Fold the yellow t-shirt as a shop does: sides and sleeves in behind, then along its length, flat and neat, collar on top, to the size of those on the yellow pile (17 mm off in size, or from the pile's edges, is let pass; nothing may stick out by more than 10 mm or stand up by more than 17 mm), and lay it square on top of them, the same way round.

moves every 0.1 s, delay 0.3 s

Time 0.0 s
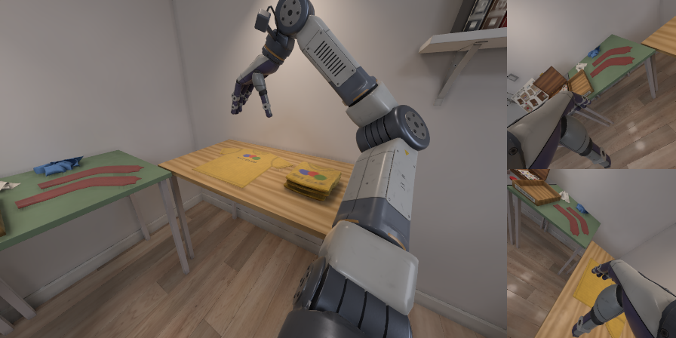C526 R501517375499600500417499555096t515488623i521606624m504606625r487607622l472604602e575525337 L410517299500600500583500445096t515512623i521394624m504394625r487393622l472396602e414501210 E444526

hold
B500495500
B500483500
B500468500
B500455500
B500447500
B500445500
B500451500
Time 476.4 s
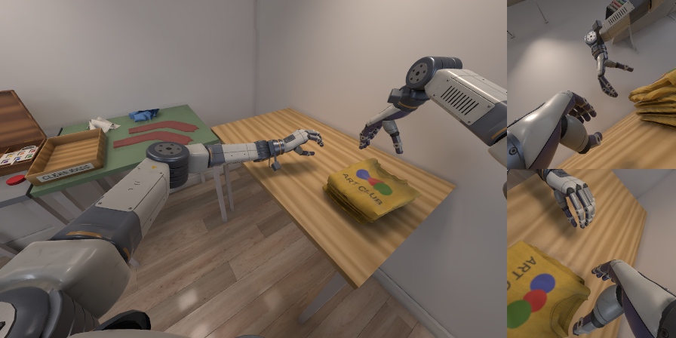C540 R607577367523592469461538584096t515490623i521604625m504604625r487605622l472602603e606539283 L564593388585549517452587490030t515476624i521430626m504431625r487430622l472428609e449569334 E517540

hold
hold
Ri501502499m500492501r500493501l499493503
Ri501492502r499492502l498493504
Ri503492502m498493501r497491502l498493503
Ri502492502m498494501r497491501l498493503
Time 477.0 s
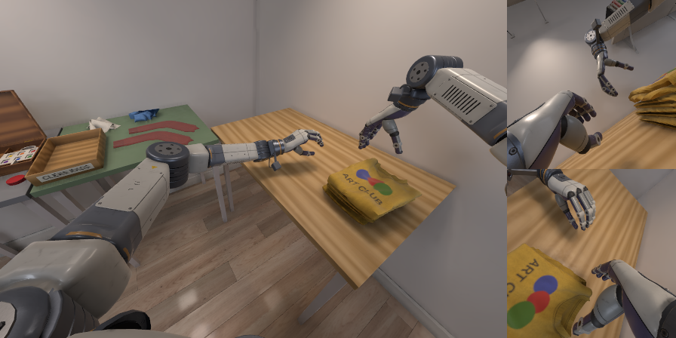C540 R606577366522592469461538584096t515490623i521604625m504604625r487604622l472602604e606539283 L564593388585549517452587490030t515476624i521430626m504431625r487430622l472428609e449569334 E517540

Ri501491501m499495501r498491501l498492503
Ri500492501m500495501r499491500l499492502
Ri500492501m500495501r500492500l499492502
Ri499492501m500494501r501492500l499492502
Ri499492500m500494500r501492500l499492501
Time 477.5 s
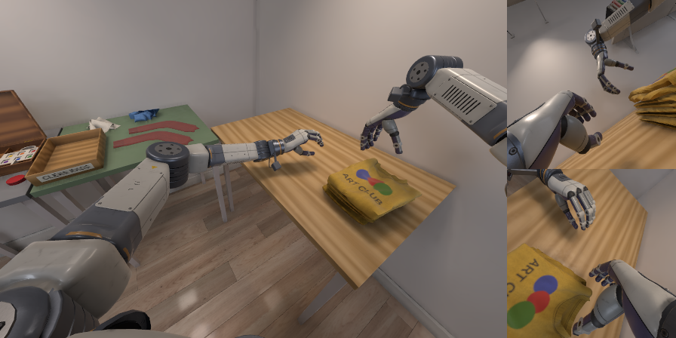C540 R606577366522592469461538584087t515490623i524592627m502592627r484589624l469588610e606539283 L564593388585549517452587490030t515476624i521430626m504431625r487430622l472428609e449569334 E517540

Ri499492500m501494500r501492499l500492501
Ri500492499m501494500r501492499l499494501
Ri500493500m500495501r501493500l501493500
Ri500494500m500495500r501495500l500497500
R501500502501500499500i499495500m500494500r501494500
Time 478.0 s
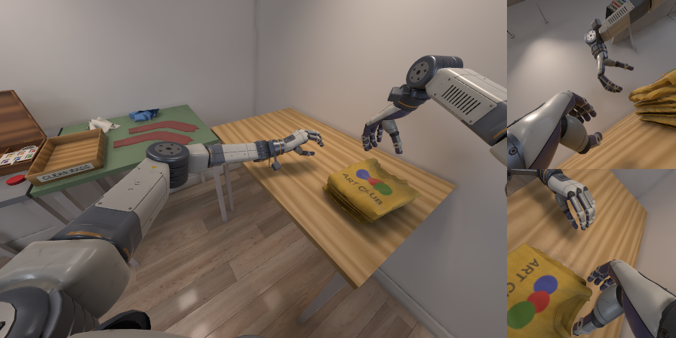C540 R606577366522592469461538584077t515490623i523579628m503583628r485576624l468575612e606539283 L564593388585549517452587490030t515476624i521430626m504431625r487430622l472428609e449569334 E517540

R503501505501500498500i499494500m500494500r501494499l501498500
R505502507502499497500i499494499m500494500r501494499l501498500
R506503507502498496500i500494499m500494499r501494499
R507504507502498496500i500493499m501494499r500494499l501499500
R507505508502498496500m501494499r500495499
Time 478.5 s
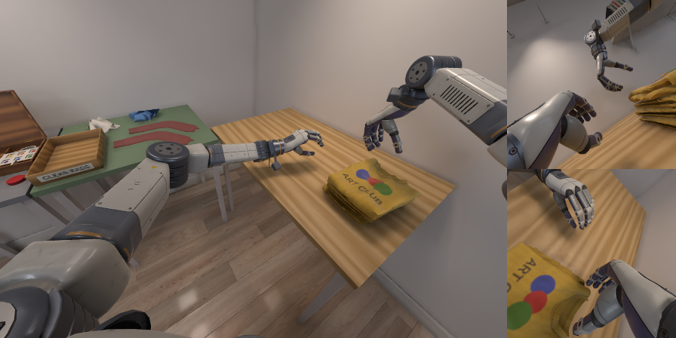C540 R607577368523592470462538585067t515490623i522570628m503574628r487566623l468569612e606539284 L564593388585549517452587490030t515476624i521430626m504431625r487430622l472428609e449569334 E517540

R506507508i499495499m500495499r500496499
R505508506501499498500i499494499m500495499
R504510504m500495499
R503511503m500495499
R502513502m500495499
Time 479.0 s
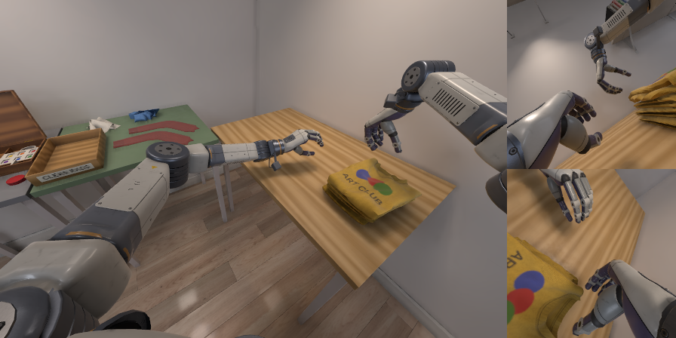C540 R610579372530592473462537585058t515490623i521560626m503565627r487558621l469568612e603540286 L564593388585549517452587490030t515476624i521430626m504431625r487430622l472428609e449569334 E517540

R501515502m500496499e502503499
R501516501e503504499
R501515501
R500514500
R500511500
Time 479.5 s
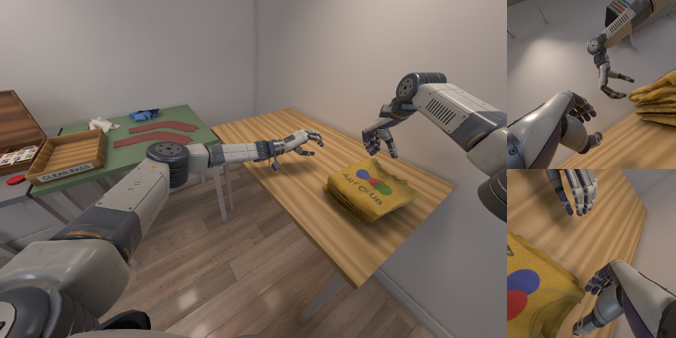C540 R612586373531591474462537585052t515490623i521556626m504558625r487558621l469568612e603543287 L564593388585549517452587490030t515476624i521430626m504431625r487430622l472428609e449569334 E517540

hold
hold
R500500500
hold
hold
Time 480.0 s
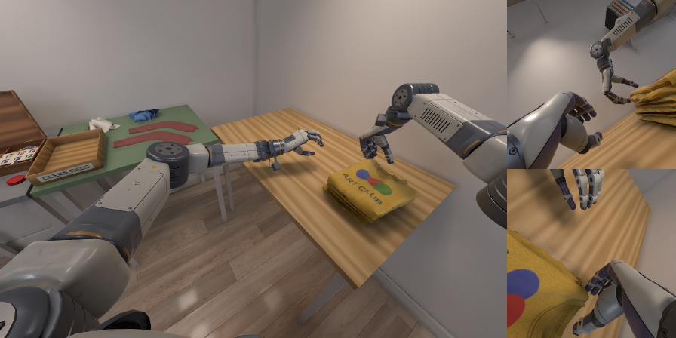C540 R612592373531591474462537585052t515490623i521556626m504558625r487558621l469568612e604546286 L564593388585549517452587490030t515476624i521430626m504431625r487430622l472428609e449569334 E517540

R499502501500500499500
R498503502
R498504502
R499504501
R500504500
R500504499
R501503498
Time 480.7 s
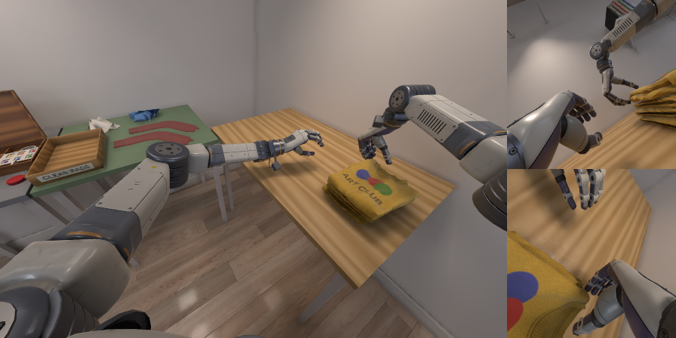C540 R611593374532591474462538585052t515490623i521556626m504558625r487558621l469568612e603546287 L564593388585549517452587490030t515476624i521430626m504431625r487430622l472428609e449569334 E517540

R501503498
R501502497
R500500500
Ri501501500
hold
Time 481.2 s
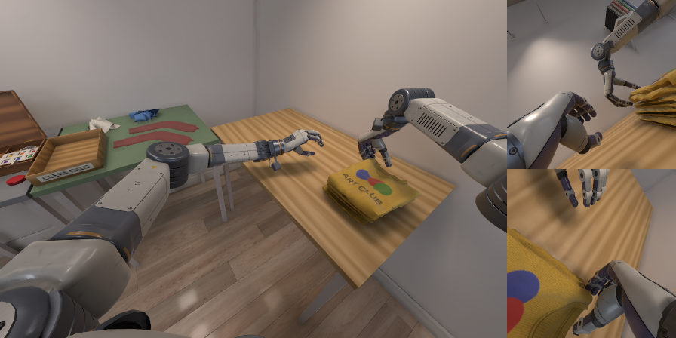C540 R611595373532591474462537585052t515490623i521556625m504558625r487558621l469568612e604547286 L564593388585549517452587490030t515476624i521430626m504431625r487430622l472428609e449569334 E517540

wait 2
Ri499500500
Ri499499500
hold
R500498499
R500498498500500501500
R500498498
R501500497
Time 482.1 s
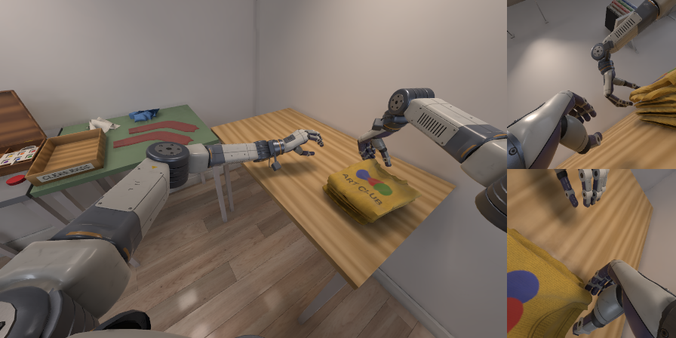C540 R611595373532591474462538585052t515490623i521557625m504558625r487558621l469568612e604547286 L564593388585549517452587490030t515476624i521430626m504431625r487430622l472428609e449569334 E517540

R502500496
R503500495i501501500
R502500495
R502500496i501501500
R502500496
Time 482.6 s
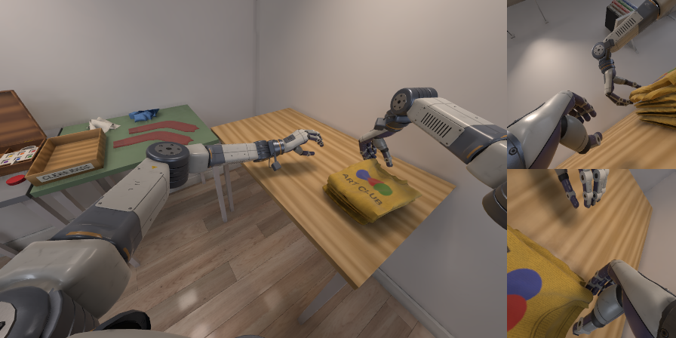C540 R612594372531591474462537585052t515490623i520557626m504558625r487558621l469568612e606547285 L564593388585549517452587490030t515476624i521430626m504431625r487430622l472428609e449569334 E517540

hold
R501499498i499500500
R500498498
R501497499
R501496499
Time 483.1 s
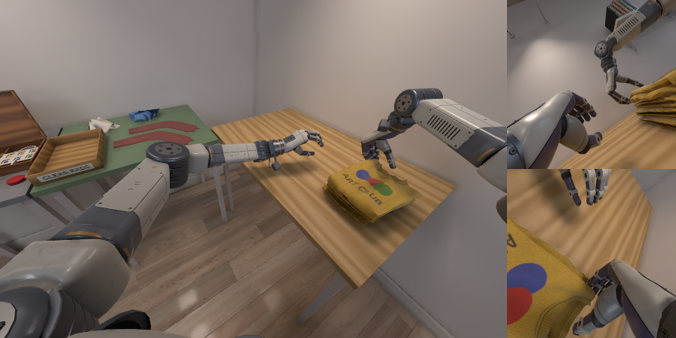C540 R613594370531591474462537585052t515490623i522557625m504558625r487558621l469568612e609547282 L564593388585549517452587490030t515476624i521430626m504431625r487430622l472428609e449569334 E517540

R501496499
R500495499
R500495500
R500496500
hold
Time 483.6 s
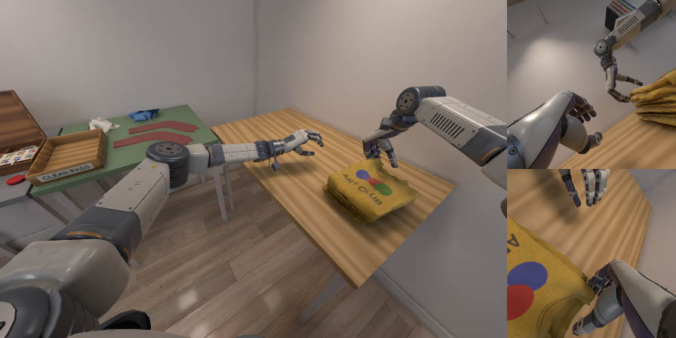C540 R613592369531591474462537585052t515490623i521557625m504558625r487558621l469568612e610546282 L564593388585549517452587490030t515476624i521430626m504431625r487430622l472428609e449569334 E517540

hold
hold
Rt502508501
Rt503518503
Rt502516503
Rt501516502
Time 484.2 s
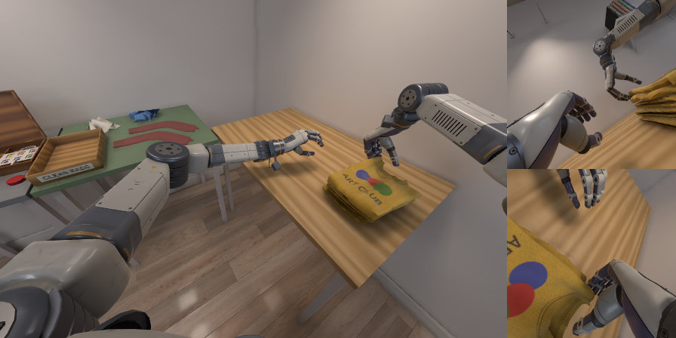C540 R613591369531591474462537585052t515490623i521557625m504558625r487558621l469568612e610545282 L564593388585549517452587490030t515476624i521430626m504431625r487430622l472428609e449569334 E517540

Rt502516501
Rt502517500
Rt502517499
Rt502517498
hold
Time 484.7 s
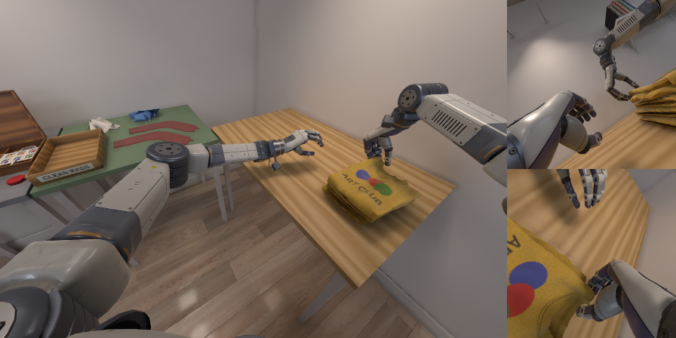C540 R613591369531591474462537585026t518516627i521557625m504558625r487558621l469568612e610545282 L564593388585549517452587490030t515476624i521430626m504431625r487430622l472428609e449569334 E517540

hold
hold
hold
hold
hold
hold
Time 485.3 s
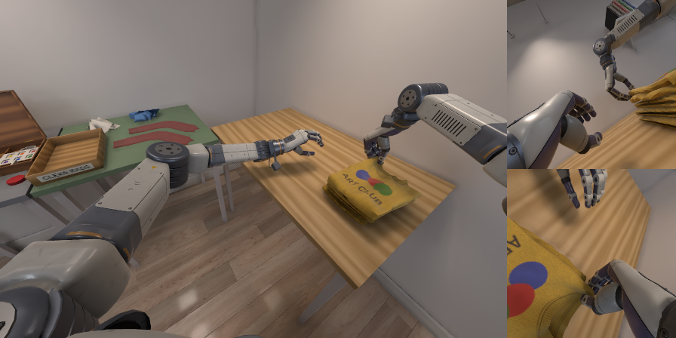C540 R613591369531591474462537585007t521535625i521557625m504558625r487558621l469568612e610545282 L564593388585549517452587490030t515476624i521430626m504431625r487430622l472428609e449569334 E517540

hold
hold
hold
hold
hold
hold
hold
Rt501513496
Rt502515495
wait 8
R500498500
R500497500
R500496501500499499500
R499496501
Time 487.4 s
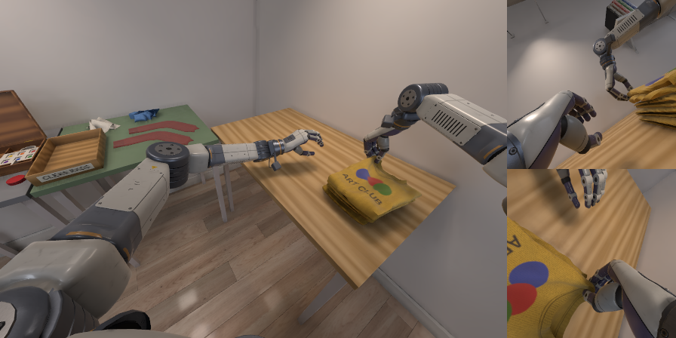C540 R613591369531591474462537585000t522545622i521561626m504558625r487558621l469568612e610545282 L564593388585549517452587490030t515476624i521430626m504431625r487430622l472428609e449569334 E517540

R499496501
R499496501
R499497501
R498498502
R498499503
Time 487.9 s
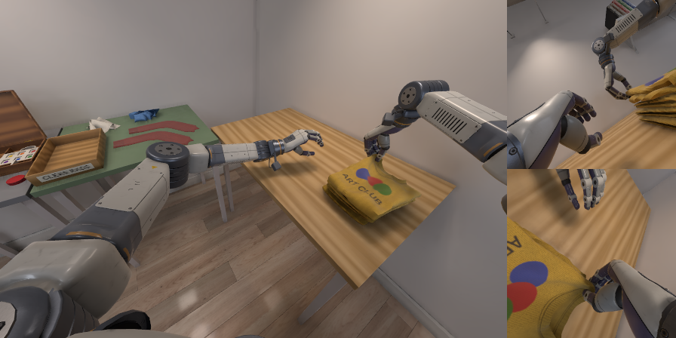C540 R613589369532591474461538584000t522545622i521561626m504558625r487558621l469568612e609545282 L564593388585549517452587490030t515476624i521430626m504431625r487430622l472428609e449569334 E517540

R497499504
R497500504
R497500503
R498500503
R499500502
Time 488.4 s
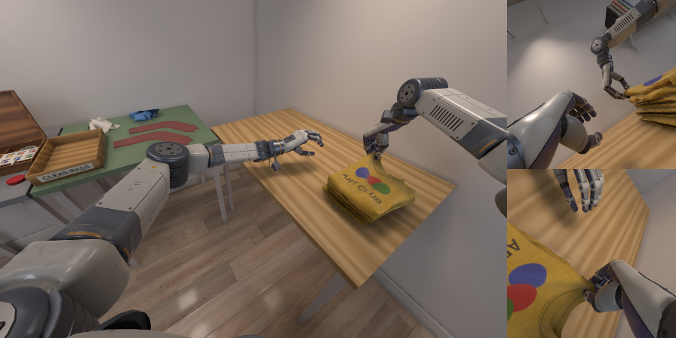C540 R612588371532591474461538584000t522545622i521561626m504558625r487558621l469568612e607544284 L564593388585549517452587490030t515476624i521430626m504431625r487430622l472428609e449569334 E517540

hold
hold
hold
hold
hold
R500501500
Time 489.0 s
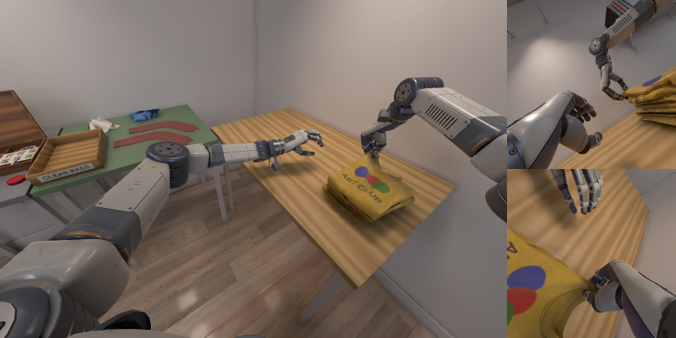C540 R611588372532591474461538584000t522545622i521561626m504558625r487558621l469568612e605544285 L564593388585549517452587490030t515476624i521430626m504431625r487430622l472428609e449569334 E517540

R500503500
R500504500
R501504500500501501500
R501504499
R501505498
R501505498
R501505499
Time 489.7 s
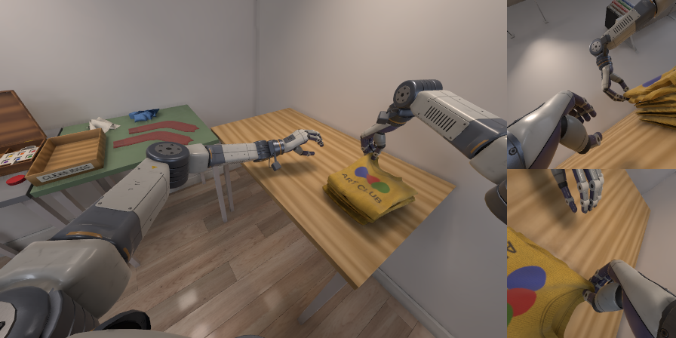C540 R611589372531591474462537585000t522545622i521561626m504558625r487558621l469568612e606545285 L564593388585549517452587490030t515476624i521430626m504431625r487430622l472428609e449569334 E517540

R500504499
R500504499
R501503499
R501502499
hold
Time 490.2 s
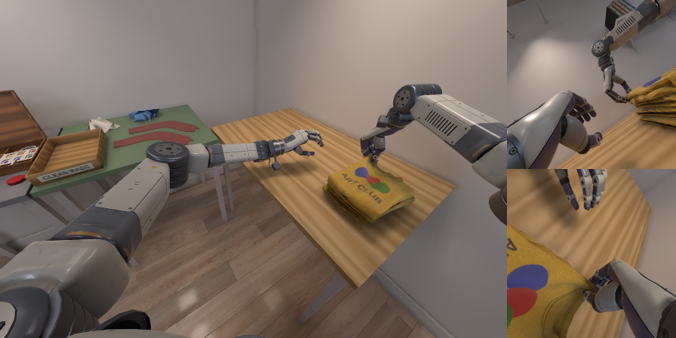C540 R612592371531591474462537585000t522545622i521561626m504558625r487558621l469568612e607546284 L564593388585549517452587490030t515476624i521430626m504431625r487430622l472428609e449569334 E517540

hold
Rt500499500
Rt499490501
Rt499486503
Rt498483503
Rt498482503
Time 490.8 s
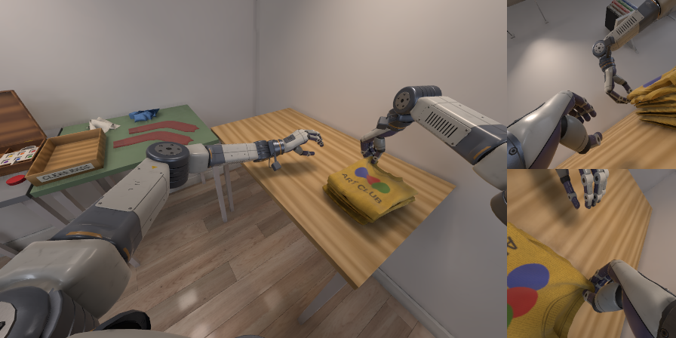C540 R612593371531591474462537585000t522544622i521560626m504558625r487558621l469568612e608547284 L564593388585549517452587490030t515476624i521430626m504431625r487430622l472428609e449569334 E517540

Rt498482502
Rt498483500
Rt498483499
Rt498485499
hold
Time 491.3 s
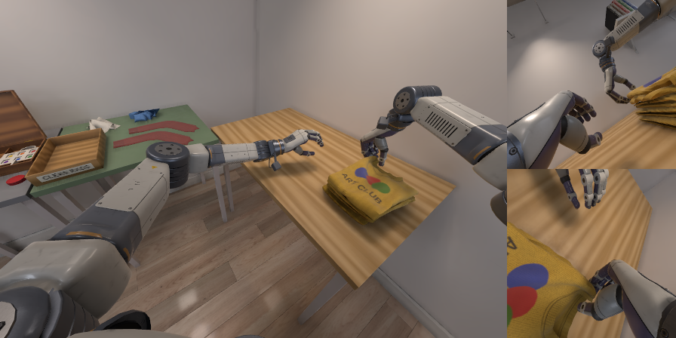C540 R612593371531591474462537585025t519518627i521557625m504558625r487558621l469568612e608547283 L564593388585549517452587490030t515476624i521430626m504431625r487430622l472428609e449569334 E517540

Rt499493499
Rt499493499
Rt499494499
hold
R499501502
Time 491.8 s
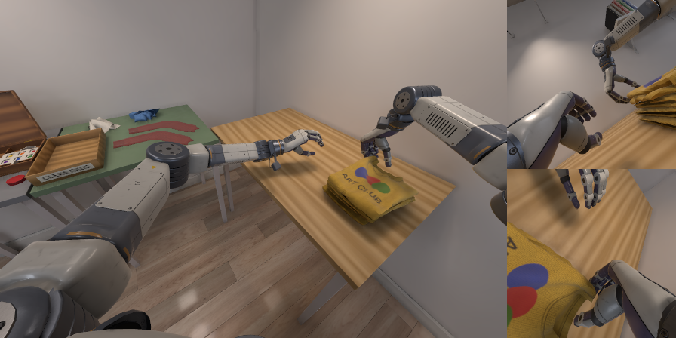C540 R612593371531591474462537585043t517499625i521557625m504558625r487558621l469568612e608547284 L564593388585549517452587490030t515476624i521430626m504431625r487430622l472428609e449569334 E517540

R499503503t500499500
R497503505
R496502507
R495501509500499499500
R495501511
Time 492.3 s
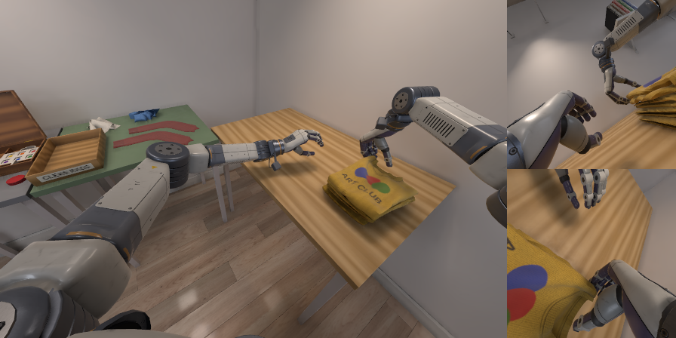C540 R612593372531591474462537585049t516494624i521557625m504558625r487558621l469568612e607547284 L564593388585549517452587490030t515476624i521430626m504431625r487430622l472428609e449569334 E517540

R494500510
R495499507
R497493505
R498488503
R497485502
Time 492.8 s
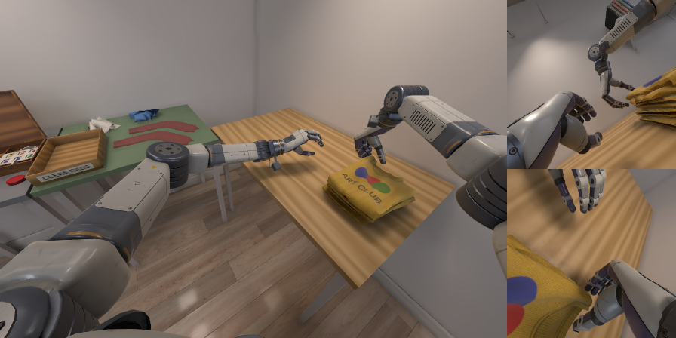C540 R609594376532591474461538584049t516493624i521557625m504558625r487558621l469568612e600547289 L564593388585549517452587490030t515476624i521430626m504431625r487430622l472428609e449569334 E517540

R498485500
R498486499
R499488497500501501500
R499489496
R499490495501502501500
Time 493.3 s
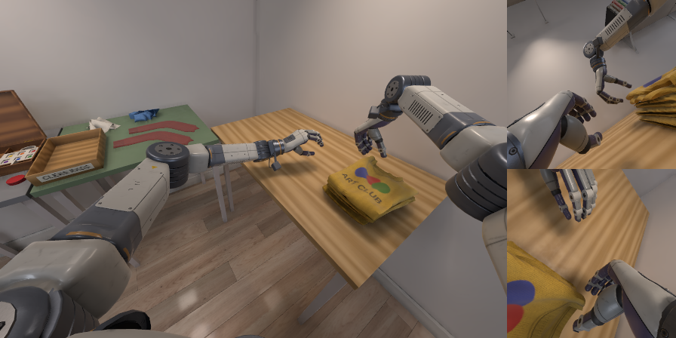C540 R608587377532591474461537584049t516493624i521557625m504558625r487558621l469568612e595545291 L564593388585549517452587490030t515476624i521430626m504431625r487430622l472428609e449569334 E517540

R498491495501502502500
R499493494501502502500e513494491
R499493493502502502500
R500494492
R500495493501502502500
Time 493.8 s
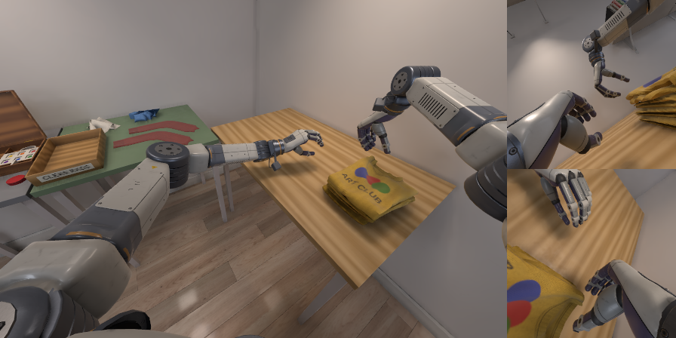C540 R607582375529592474463536586049t516493624i521557625m504558625r487558621l469568612e599542289 L564593388585549517452587490030t515476624i521430626m504431625r487430622l472428609e449569334 E517540

R499497494501502502500
R499497494
R500498495501501501500
hold
R500500499
